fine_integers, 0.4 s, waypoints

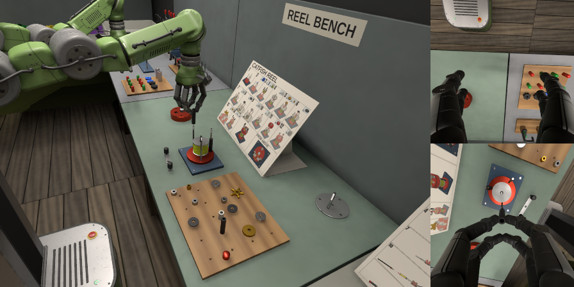R 587 -99 188, -1 1 -100, -94 -34 0, 7, tips 19 -12 146, 18 12 146, -18 6 144, -18 -5 144. L 445 373 199, 0 0 -100, -1 100 0, 126, tips 18 74 147, 18 -74 147, -18 -74 147, -18 74 147. Base. Camera 315 -826 588, 38 73 -57, 90 -42 6
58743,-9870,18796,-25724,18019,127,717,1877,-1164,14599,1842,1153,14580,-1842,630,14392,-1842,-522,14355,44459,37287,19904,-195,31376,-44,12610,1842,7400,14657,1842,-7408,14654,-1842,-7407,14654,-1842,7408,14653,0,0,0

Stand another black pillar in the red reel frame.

58731,-9826,13550,-25727,18012,8,0,1866,-190,14209,1842,-304,13933,-1842,-307,13979,-1842,309,13950,44474,37279,19896,-192,31380,-30,12610,1842,7400,14657,1842,-7408,14654,-1842,-7408,14654,-1842,7408,14653,3,5,1
